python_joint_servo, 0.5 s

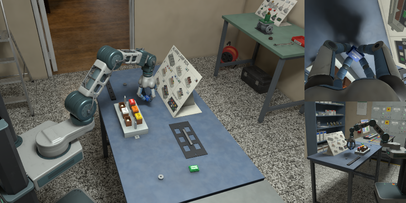R joints 6 -5 39 80 0 61 103, 689 -22 67, 1 0 -100, -23 -97 0, 39, tips 0 -29 158, 24 0 156, 0 29 158, -24 0 155. Torso joints 594. Base. Camera -320 -921 1045, 61 52 -60, 67 -75 3
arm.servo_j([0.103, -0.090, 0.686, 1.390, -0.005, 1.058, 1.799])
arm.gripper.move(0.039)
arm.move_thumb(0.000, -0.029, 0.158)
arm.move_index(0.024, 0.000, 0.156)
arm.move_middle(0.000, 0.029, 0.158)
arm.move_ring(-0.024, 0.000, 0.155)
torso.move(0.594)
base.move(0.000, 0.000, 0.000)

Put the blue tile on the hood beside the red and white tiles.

arm.servo_j([0.133, -0.114, 0.261, 1.809, 0.003, 1.069, 1.963])
arm.gripper.move(0.024)
arm.move_thumb(0.000, -0.023, 0.155)
arm.move_index(0.019, 0.000, 0.154)
arm.move_middle(0.000, 0.019, 0.154)
arm.move_ring(-0.020, 0.000, 0.154)
